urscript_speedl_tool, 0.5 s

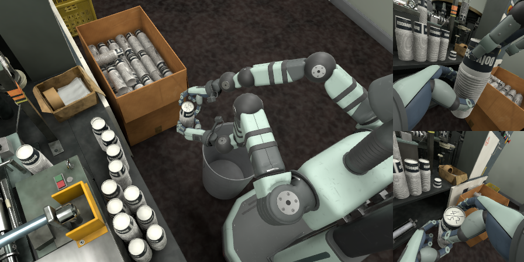R 19 952 639, -32 86 -39, -78 0 63, 58, tips 13 4 105, 20 75 105, 5 74 105, -9 34 56. L 17 1043 628, -26 42 87, 96 1 28, 53, tips 13 -6 104, 20 -73 106, 5 -70 105, -9 -36 47. Camera 1726, 4 87 49, 100 -5 0

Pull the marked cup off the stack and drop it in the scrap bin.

speedl(in_tool([0.000, 0.000, 0.000, 0.00, 0.00, 0.00]), a=5) # right
rq_move(154) # right
set_thumb([0.000, 0.008, 0.000]) # right
set_index([0.000, -0.011, 0.000]) # right
set_middle([0.000, -0.011, 0.000]) # right
set_ring([0.000, 0.000, 0.000]) # right
speedl(in_tool([0.000, 0.000, 0.000, 0.00, 0.00, 0.00]), a=5) # left
rq_move(133) # left
set_thumb([0.000, 0.000, 0.000]) # left
set_index([0.000, 0.000, 0.000]) # left
set_middle([0.000, 0.000, 0.000]) # left
set_ring([0.000, 0.000, 0.000]) # left
